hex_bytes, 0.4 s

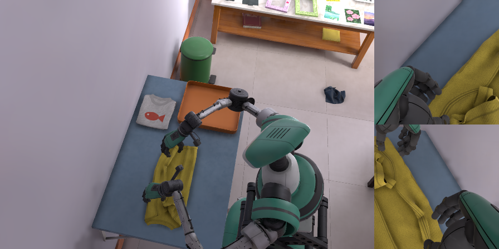R -3 1597 975, 6 100 2, -94 7 -33, 36, tips 15 21 124, 21 73 125, 4 72 126, -13 73 122, -28 75 109. L -74 1641 766, 9 100 -4, 92 -10 -39, 36, tips 15 -21 125, 21 -72 125, 4 -72 126, -12 -73 122, -28 -75 109. Base. Camera 1705, 3 81 58, 100 -4 0

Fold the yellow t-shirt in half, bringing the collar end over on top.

97F99C7F67DF7DF5EF9F68008008008008008008008008008008008008008008007199BB7CF8687B3B429FD800800800800800800800800800800800800800800800800800800
